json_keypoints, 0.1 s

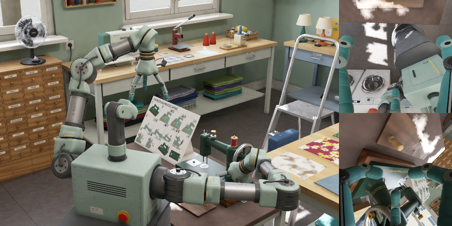R 448 -301 162, 33 59 -73, 30 67 68, 46, tips 0 -31 132, 27 16 132, -27 16 133. L 373 26 552, 0 0 -100, 0 -100 0, 142, tips 0 82 147, 71 -41 147, -71 -41 147. Base. Camera -1244 -654 1150, 88 32 -36, 34 -94 0
{"right": {"points": [408.2, -372.0, 250.0, 437.6, -322.9, 139.4, 457.8, -278.5, 184.4], "thumb": [0.0, -31.2, 132.1], "index": [27.1, 15.8, 132.4], "middle": [-26.8, 15.6, 132.7]}, "left": {"points": [372.8, 25.4, 672.0, 372.6, -55.3, 551.8, 372.5, 106.8, 552.2], "thumb": [0.0, 82.0, 146.6], "index": [71.1, -41.0, 146.5], "middle": [-71.1, -41.0, 146.5]}, "base": [0.0, 0.0, 0.000]}

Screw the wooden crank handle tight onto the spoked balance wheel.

{"right": {"points": [422.7, -312.3, 245.8, 448.3, -295.9, 125.1, 448.4, -235.2, 151.5], "thumb": [0.0, -31.1, 132.1], "index": [27.0, 15.8, 132.5], "middle": [-26.1, 16.4, 132.3]}, "left": {"points": [373.1, 25.8, 672.1, 372.9, -55.1, 552.0, 372.9, 107.0, 552.2]}, "base": [0.0, -0.1, 0.000]}
